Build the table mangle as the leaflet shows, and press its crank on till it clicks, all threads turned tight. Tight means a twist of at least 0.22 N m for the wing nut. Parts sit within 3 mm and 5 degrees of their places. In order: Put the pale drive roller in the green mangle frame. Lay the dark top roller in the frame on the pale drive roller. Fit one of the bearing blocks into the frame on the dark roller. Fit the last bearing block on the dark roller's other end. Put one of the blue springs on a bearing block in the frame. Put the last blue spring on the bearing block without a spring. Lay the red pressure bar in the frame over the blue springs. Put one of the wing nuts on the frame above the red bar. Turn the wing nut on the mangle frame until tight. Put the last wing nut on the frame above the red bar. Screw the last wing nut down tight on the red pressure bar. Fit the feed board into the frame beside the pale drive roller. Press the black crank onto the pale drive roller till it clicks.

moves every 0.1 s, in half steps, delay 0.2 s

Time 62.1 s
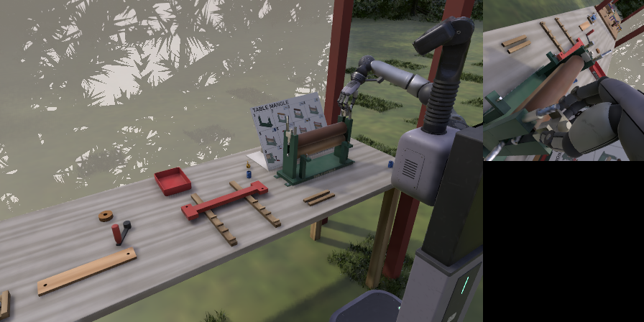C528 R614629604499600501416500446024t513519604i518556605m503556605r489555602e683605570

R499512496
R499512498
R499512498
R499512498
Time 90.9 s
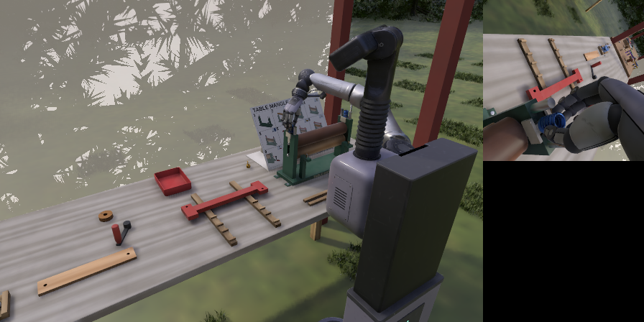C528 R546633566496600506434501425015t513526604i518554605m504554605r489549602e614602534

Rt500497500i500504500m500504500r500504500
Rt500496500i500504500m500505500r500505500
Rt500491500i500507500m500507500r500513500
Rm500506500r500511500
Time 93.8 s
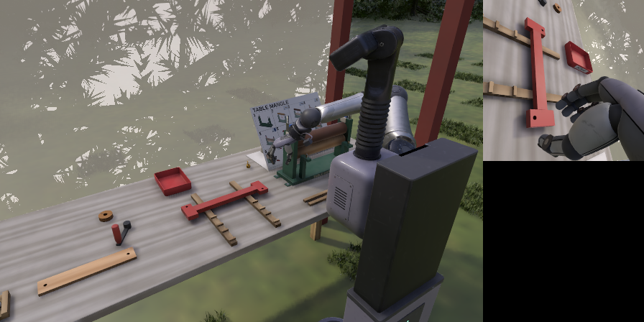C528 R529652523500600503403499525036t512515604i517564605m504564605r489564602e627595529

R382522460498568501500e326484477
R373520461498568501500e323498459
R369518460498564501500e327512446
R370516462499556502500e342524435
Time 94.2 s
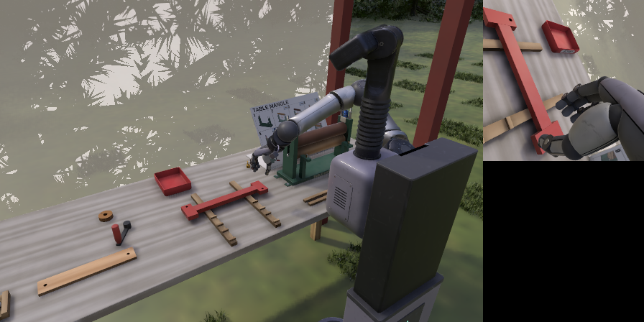C528 R510657516500600501421499562036t512515604i517564605m504564605r489564602e599589528

R390512468501542502500e375528437
R416508477501528502500
R452504487500516500500
R479502494
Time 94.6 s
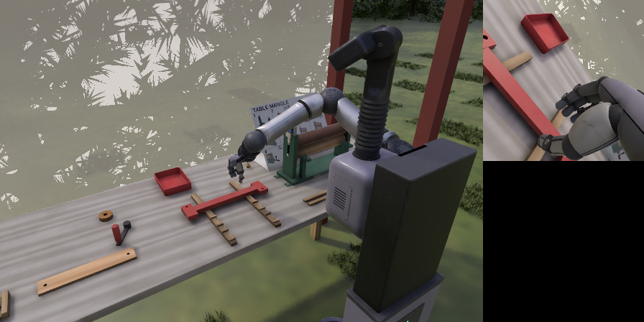C528 R488660510500600500445500584036t512515604i517564605m504564605r489564602e571592518

hold
hold
hold
hold
hold
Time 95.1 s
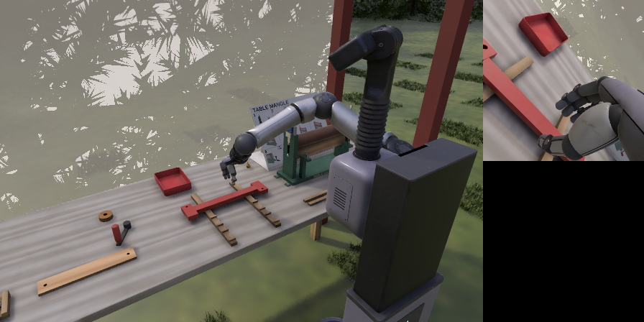C528 R484661509500600500449500586036t512515604i517564605m504564605r489564602e564594514

R502498499
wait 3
R495516510t500496500i500504500m500504500r500504500
R489534520t500493500i500507500m500507500r500507500
R483548528
R481552533m500503500
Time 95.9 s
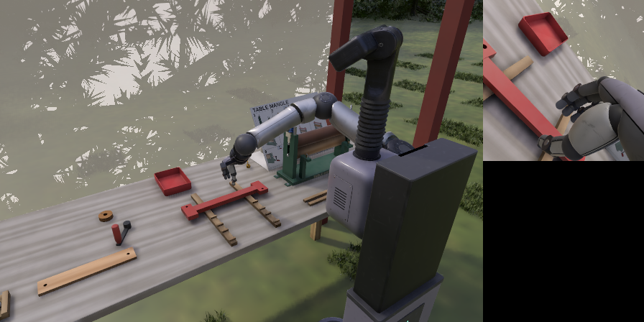C528 R484662510500600500449500586040t512513604i517566605m504566605r489566602e565595514

R481556533
R483556532e485544505
R484558530e487546504
R487562525e488544502
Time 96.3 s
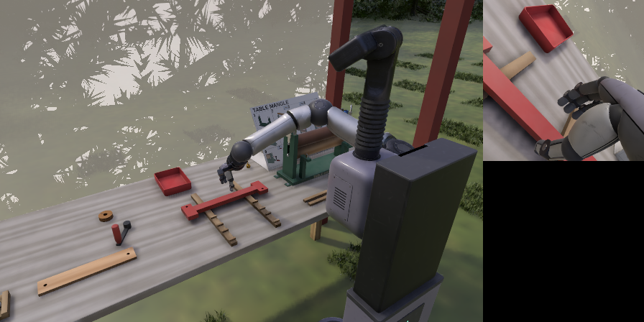C528 R480671516500600500449500586049t512508604i517571605m504570605r489571602e562600514

R490564516e487542498
R494562508e487542498
R497554503e493534498
R500540500
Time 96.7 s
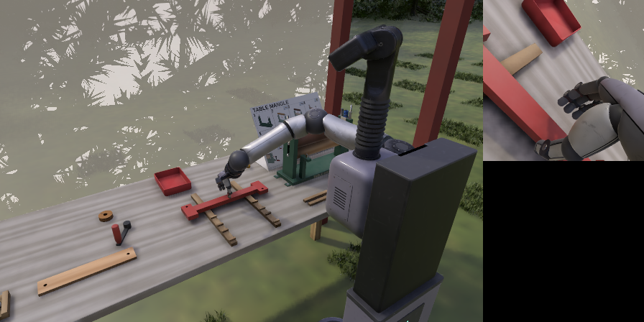C528 R478682520500600500449500586050t512508604i517571605m504570605r489571602e559608514

R499524498
hold
hold
R502498499
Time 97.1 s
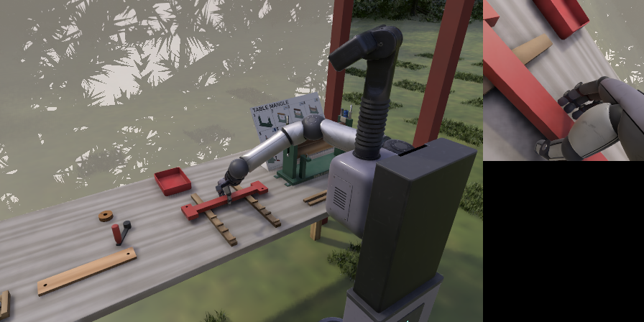C528 R478689520500600500449500586050t512508604i517571605m504570605r489571602e558613514

hold
Rt500505500i500496500m500496500r501496500
Rt500506500i500495500m500495500r501495500
Ri500495500m500495500r500495500
Rt500504500i500495500m500495500r500495500
Rt500504500i500495500m500495500r500495500
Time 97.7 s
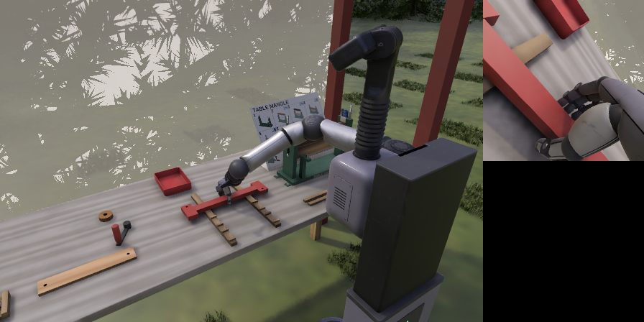C528 R478689520500600500449500586043t512512604i517568605m504568605r490568602e558613514

Rt500504500i500495500m500495500r500495500
Rt500504500i500495500m500495500r500494500
Rt500504500i500495500m500495500r500494500
Rt500501500i501500500m500499500r500494500
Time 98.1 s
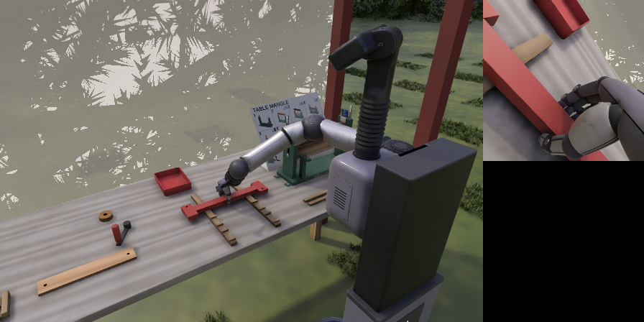C528 R478689520500600500449500586033t512516604i517562605m504561605r490562602e558613514

Rt501510498i500496499m500498499r500498499
Rt502521494i500490497m500496498r500497499
Rt503529490i499485495m500493497r500495499
R499496498r500496499
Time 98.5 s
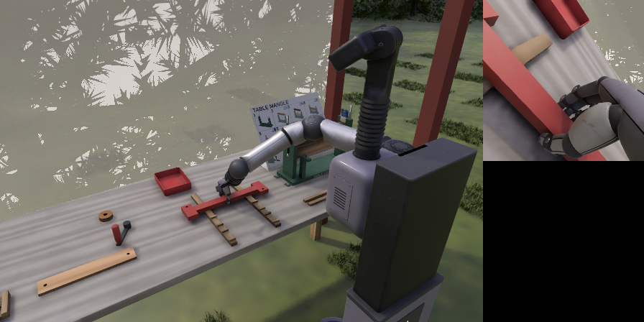C528 R478689520500600500449500586029t512517605i518559605m504559605r489558603e558613514

R501482498i500484496m500491498r501495499
R504460499
R519430501i500484495
R536404502t500527490
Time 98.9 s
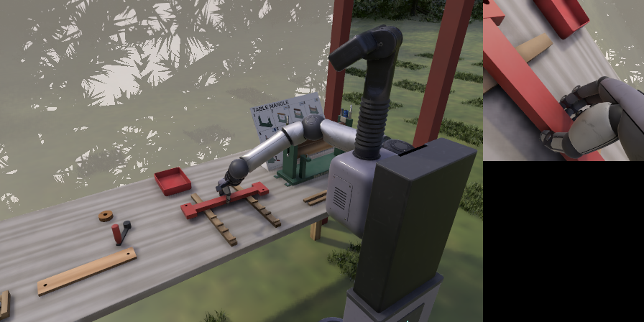C528 R478689520500600500449500586026t514520604i517559605m503558605r489558602e558613514

R553382503498498501500e564420531
R565370501498496501500e579418533
R570364502500492500500e588418530
R571362501500488500500e592422522
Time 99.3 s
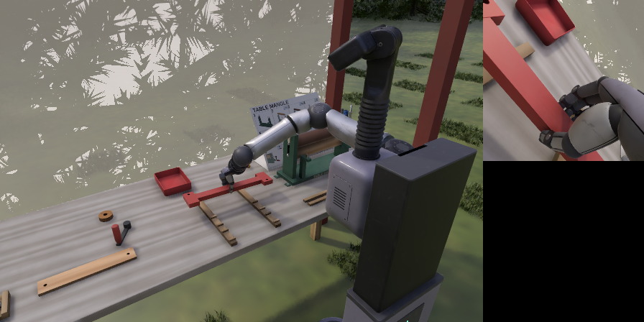C528 R483675521500600500449500586026t514519604i518558605m503558605r490557603e564602517

R571362500500484500500e597428517
R570362498500482500500e599438510
R568362498500480500500e597446504
R566362497499480498500e592456500
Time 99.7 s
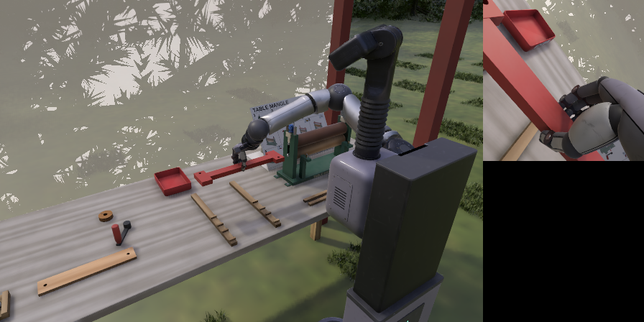C528 R495651522499600500444500583026t514519604i518558605m503558605r490558603e580589521

R563362496499482498500e584462496
R559368495499484498500e573468493
R549388496500488500500e555476490
R534416496500492500500e537482491
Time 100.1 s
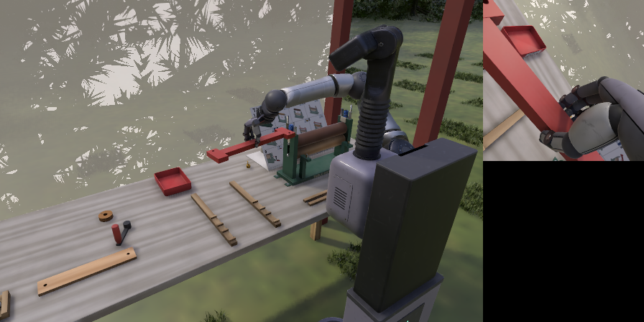C528 R506627521499600500435500576026t514519604i518558605m503558605r490558603e596580522

R520450496
Rt499527491m501492497
hold
hold
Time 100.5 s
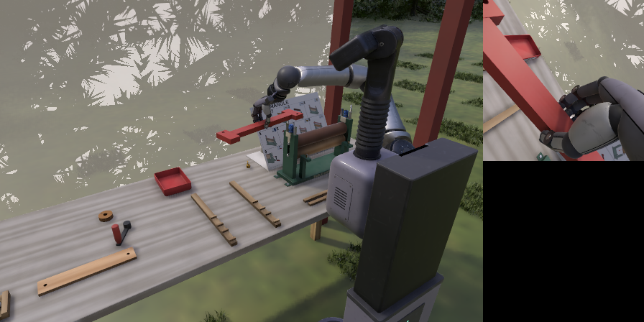C528 R514611521499600500430500572026t514519604i518558605m503558605r490558603e604576520

hold
hold
R497498497
hold
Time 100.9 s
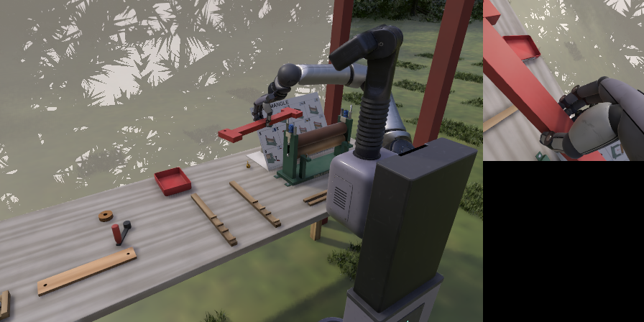C528 R514611521500600500430500572026t512519604i518558605m504558605r490558603e605576520

hold
hold
hold
B502497498
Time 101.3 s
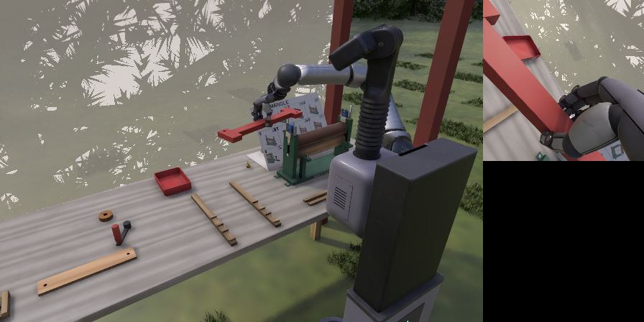C528 R514611521500600500430500572026t512519604i518558605m504558605r490558603e604576520

Rt501528490i499486496r500495498 B506488491
B513476481
R506500507 B520465472
B525456465
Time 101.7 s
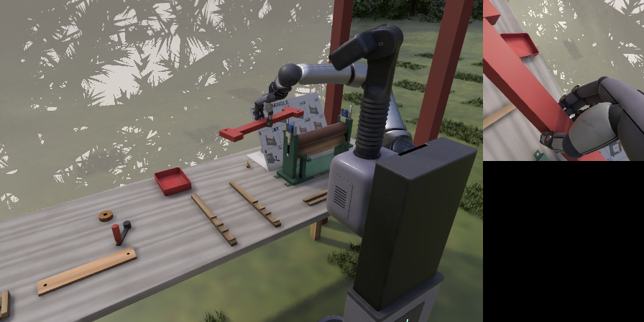C528 R516610524500600500432500573026t512519604i518558605m504558605r490558602e606576522

B528450461
B529447458
B529447458
B527450461
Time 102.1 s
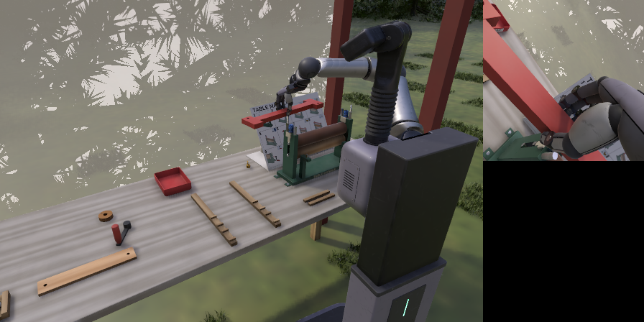C528 R539611551500600500440500580026t512519604i517558605m504558605r490558602e626576536

B524457466
B518466473
B512477481
B506490491
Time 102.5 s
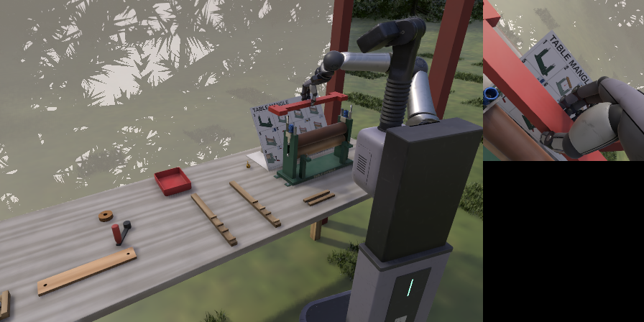C528 R566611575499600499449500586026t512519604i517558605m504558605r490558602e651576552

hold
hold
hold
hold
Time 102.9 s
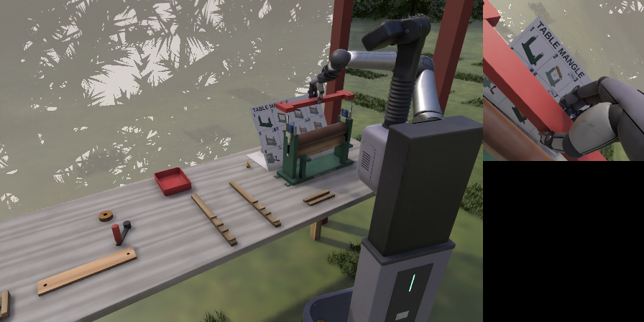C528 R571611579500600500451500587026t512519604i517558605m504558605r490558602e658576555

hold
hold
hold
hold
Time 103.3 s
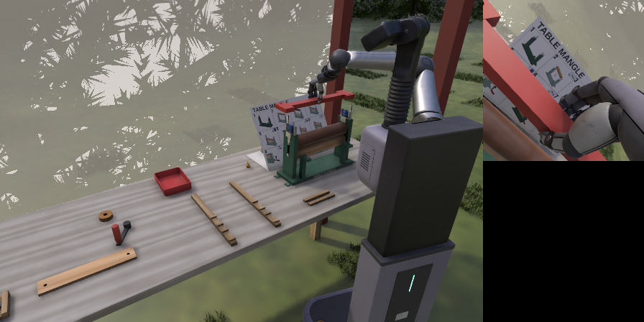C528 R571611579499600500451500587026t512519604i517558605m504558605r490558602e658576555

hold
R517512514500498500500
R534526529500496500500
R542538535
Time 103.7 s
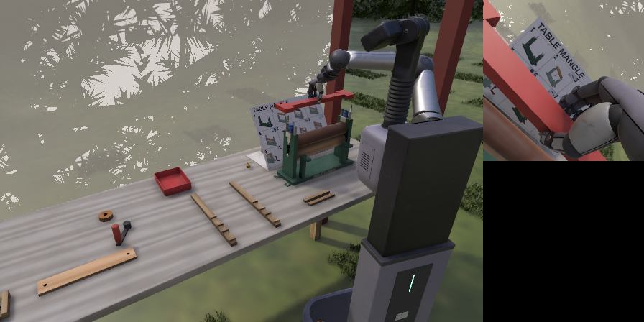C528 R571611580500600500451500587026t512519604i517558605m504558605r490558602e659576555

R538542530501496498500
R522530516
R508514506
R500502500500500500500
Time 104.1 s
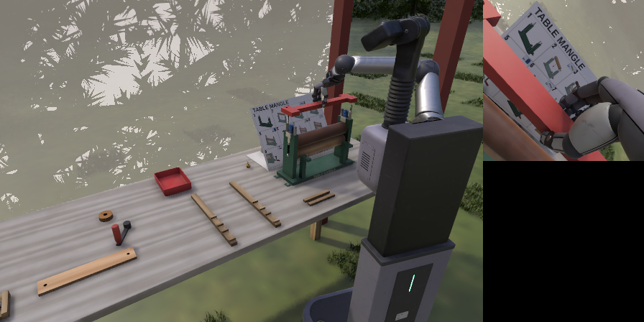C528 R578618585500600500449500586026t512519604i517558605m504558605r490558602e665580556

hold
hold
R499500498
R498504499500498500500
R498508501498496501500
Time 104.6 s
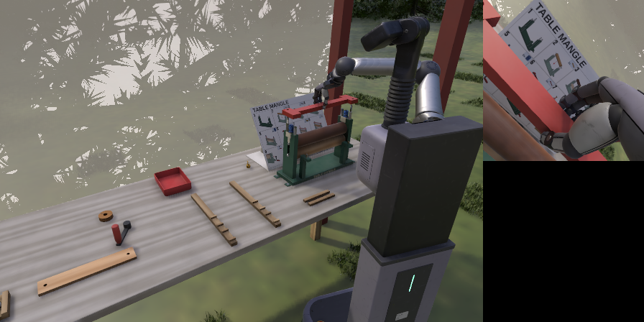C528 R578619586500600500449500586026t512519604i517558605m504558605r490558602e666581557

R500510500
R499510498
R499510498
R497510497e502510506
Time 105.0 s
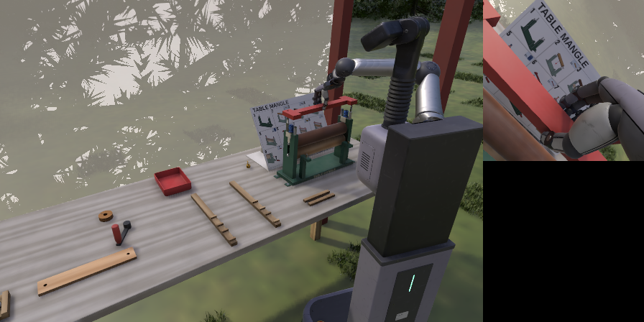C528 R578620586500600499448501585026t512519604i517558605m504558605r490558602e666582557

R498510499
R499510498
R499510498
R499510498
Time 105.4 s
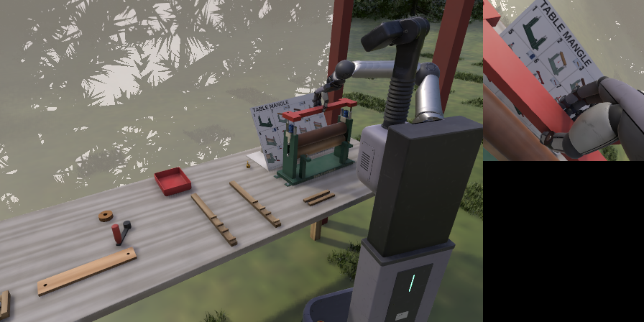C528 R578623586500600499447501585026t512519604i517558605m504558605r490558602e666583558

R499512496
R499512498
R499510498
R498510499
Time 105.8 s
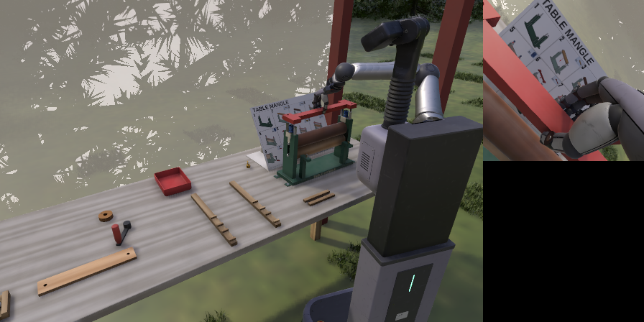C528 R579625586500600499447501585026t512519604i517558605m504558605r490558602e667584558

R498510499
R498512499
R499512498
R499508498
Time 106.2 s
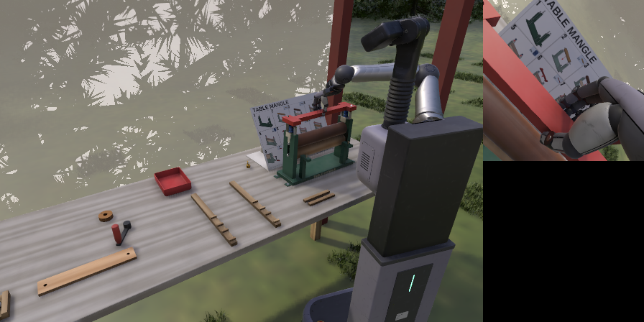C528 R578627586500600499448501585026t512519604i517558605m504558605r490558602e667584559

hold
hold
Rt502528490m499492497r500496499
hold
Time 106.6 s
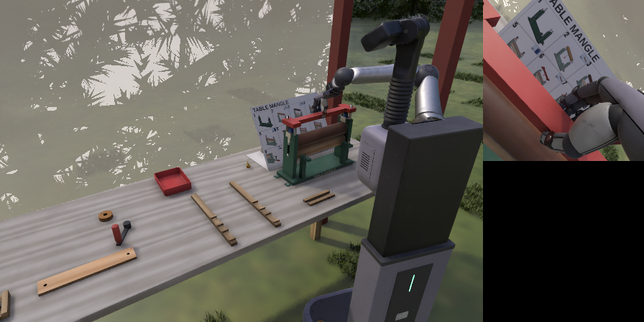C528 R578629586500600499447501585026t512519604i517558605m503558605r489558602e667585559

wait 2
R499500498t501522494i500489498m501494498r500497499
Rt500508498i500496499m500498499r500499500
Rt500499500i500501500m500501500r500501500
Rt500498500i500502500m500502500r500502500
Rt500497500i500503500m500503500r500503500
Rt500496500i500504500m500504500r500504500
Rt500489500i500511500m500510500r500511500
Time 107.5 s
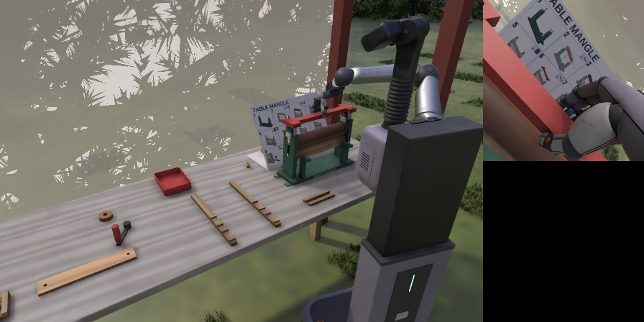C528 R579629586500600499447501585031t512516604i517560605m503560605r489560602e667585559

Rt500492500i500509500
hold
Rt500499500
R498494499
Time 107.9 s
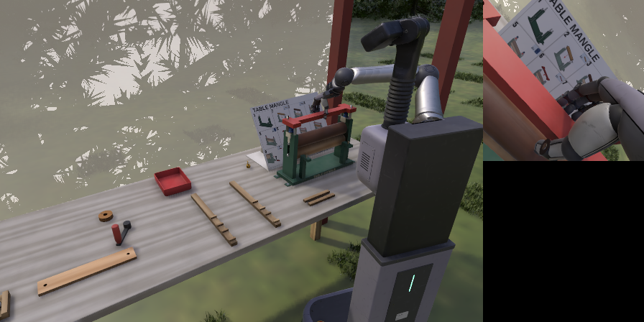C528 R579629586500600499447501585049t512508605i518570605m503569605r489570602e667585559

R497474497
R497452497
R499436496e497484490
R499432498m501500500e498486492
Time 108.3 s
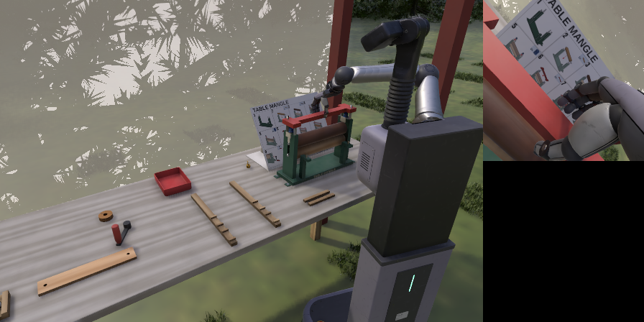C528 R578626586500600499448501585050t512507605i518570605m503570605r489571602e667583558

R499452498
hold
R498492499
hold
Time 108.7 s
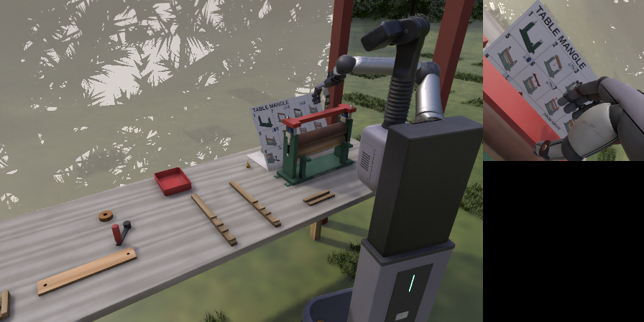C528 R579617586500600499447501585050t512507605i518570605m504570605r489571602e666582557

hold
R499500498
Rt500499500i499503500m500496499r500499500
Rt500493501i498509501m500484491r501487496
Rt500487500i496515500m501469473r502468481
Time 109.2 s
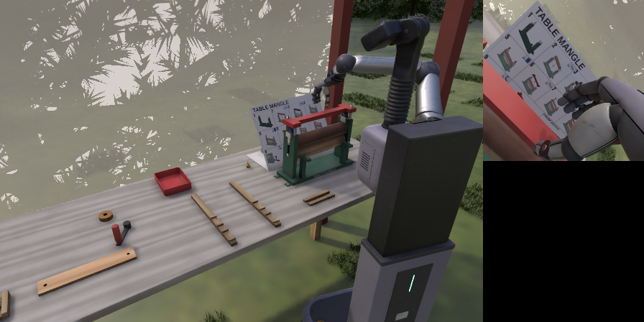C528 R578616586500600499447501585050t512507605i518571605m504570605r489571602e666581557

Rt500485498i496514498m501472466r502466465
Rt500489498m502485469r500480462
Rt501494499i499504499m501496483r500493476
Rr501499490
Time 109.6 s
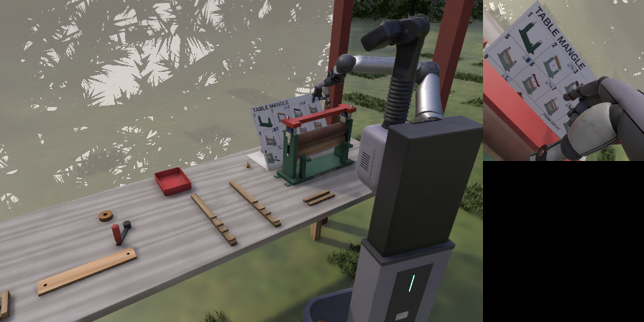C528 R579617586500600499447501585056t512494604i513586605m505538575r490536576e666581557

Rm500500497r501499495
R500498500t500508501i500496501r501500496
R515494514t500516501i500488501r500500497
R536492531i500488501
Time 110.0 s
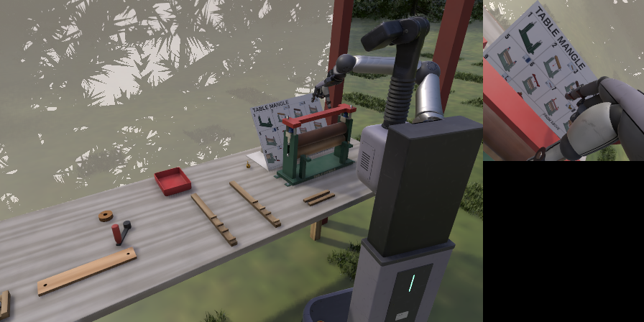C528 R579617586500600499447501585058t513492604i513587604m505537563r492533557e666581557

R565488556t500511500i500490500
R585488575500498500500t500512500i500490500
R600490591t500507500i500489500e563540496
R607500597502496499500t500506500i500490500e560546499
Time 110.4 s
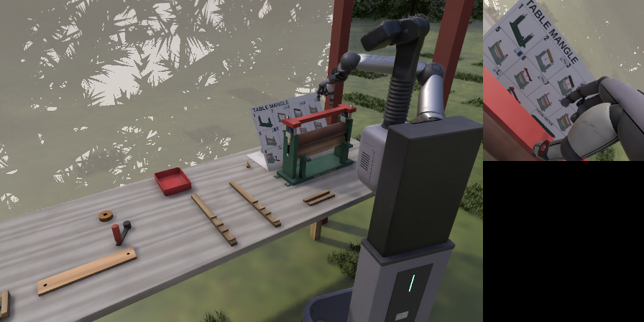C528 R586615592500600499447501585036t513507605i513574606m505537562r492534556e670583557

R606512602502496499500i500496500e552546499
R603524600502496499500i500497500e544544499
R597542600502496499500t500499500i500497500
R591560596500496500500t500507499i500491498m500500499r500500499
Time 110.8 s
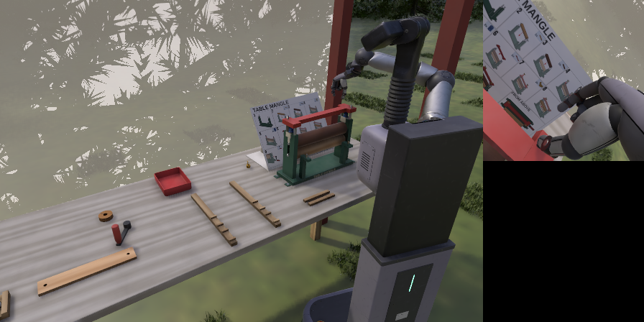C528 R605616610499600499445500584024t513514605i513564606m505537562r491533556e681590556

R580578593502494499500t500502500i500500499m500499500r500501500
R570594586m500500501
R557610577501496498500m500500501
R543622566502496499500i500502501e499556519
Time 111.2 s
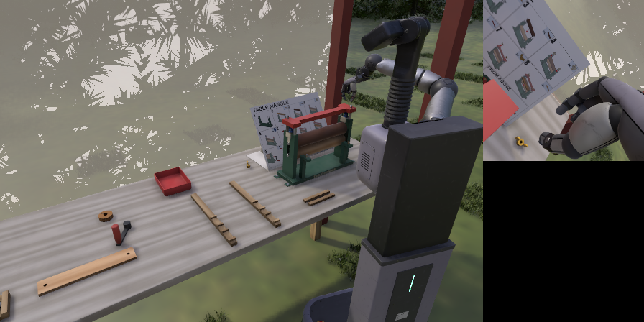C528 R620627627499600499443500582018t513517604i513560605m505536562r491534555e686598557

R527632556502496499500r500499500e492556521
R518638547502496499500e489560520
R507638538
R500632529
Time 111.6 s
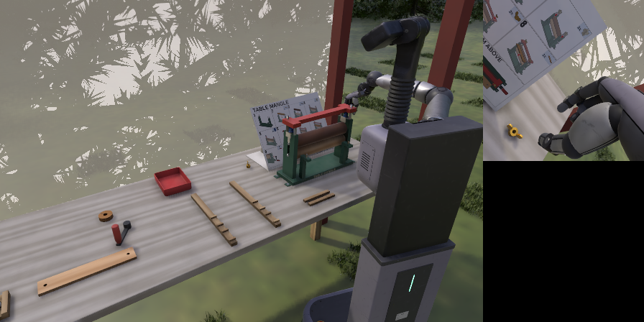C528 R628649639500600500441500581021t513516605i513563606m505537563r492534556e686607560

R496610520
R495584512
R495548506
hold
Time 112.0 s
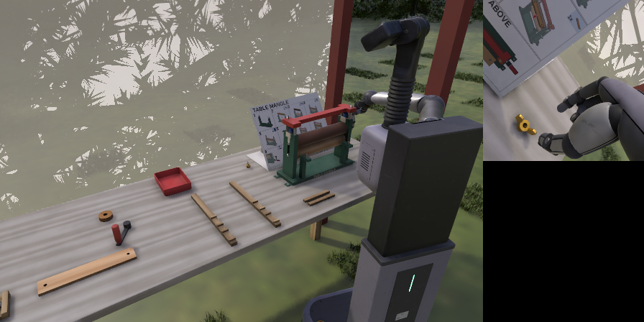C528 R628671644500600500440500580021t513516605i513563606m505537563r492533556e682616564

hold
R499498498
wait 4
R498496499
hold
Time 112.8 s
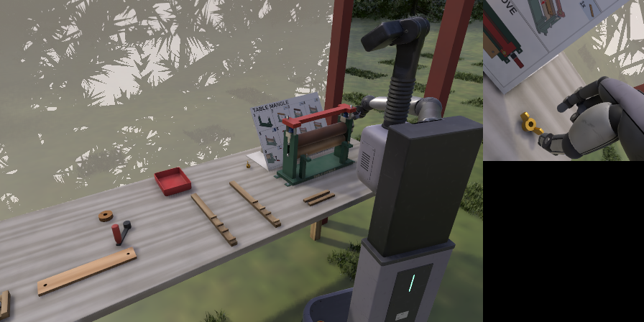C528 R628676645500600500440500580021t513516605i513563606m505537563r492533556e681618565

hold
R495514504
R492532509
R491550511
R493558511e478536509
R495558506
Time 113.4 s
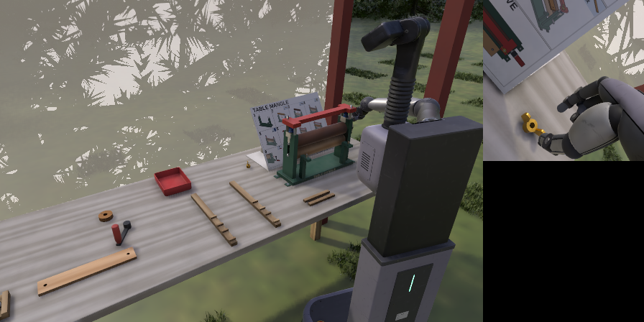C528 R627679646500600500440500580021t513516605i513563606m505537563r492533556e679619565

R496552501
R498542499
R499532498
R499518498
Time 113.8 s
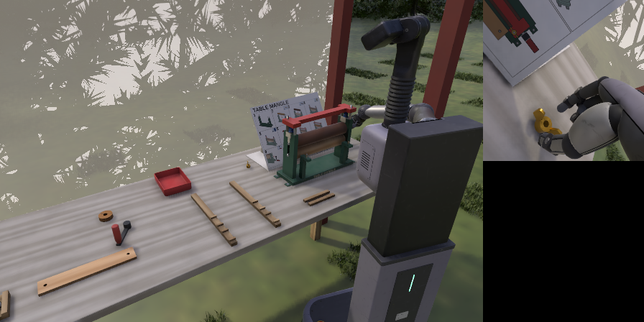C528 R627689648500600500440500580021t513516605i513563606m505537563r492533556e676625567

hold
hold
hold
Rt500505500i500495500
